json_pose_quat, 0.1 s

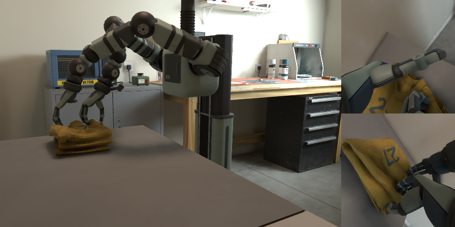R 486 12 70, -10 -1 -99, 99 7 -10, 40, tips 13 13 104, 18 65 105, 3 66 105, -11 66 102. L 573 1 77, -32 3 -95, -94 9 32, 71, tips 96 8 50, 17 -76 106, 3 -76 105, -11 -76 102. Base. Camera 774 1103 310, -49 -85 -19, -87 50 1
{"right": {"position": [0.486, 0.012, 0.070], "rotation": [0.033, -0.682, -0.730, 0.040], "gripper": 0.040, "thumb": [0.013, 0.013, 0.104], "index": [0.018, 0.065, 0.105], "middle": [0.003, 0.066, 0.105], "ring": [-0.011, 0.066, 0.102]}, "left": {"position": [0.573, 0.001, 0.077], "rotation": [0.107, 0.662, -0.732, -0.120], "gripper": 0.071, "thumb": [0.096, 0.008, 0.050], "index": [0.017, -0.076, 0.106], "middle": [0.003, -0.076, 0.105], "ring": [-0.011, -0.076, 0.102]}, "base": [0.000, 0.000, 0.000]}

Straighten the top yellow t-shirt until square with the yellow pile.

{"right": {"position": [0.487, 0.012, 0.069], "gripper": 0.033, "thumb": [0.013, 0.017, 0.104], "index": [0.018, 0.061, 0.105], "middle": [0.003, 0.061, 0.105], "ring": [-0.011, 0.062, 0.102]}, "left": {"position": [0.573, 0.000, 0.076], "rotation": [0.108, 0.662, -0.732, -0.120], "gripper": 0.072, "thumb": [0.095, 0.008, 0.051], "middle": [0.003, -0.077, 0.105]}}
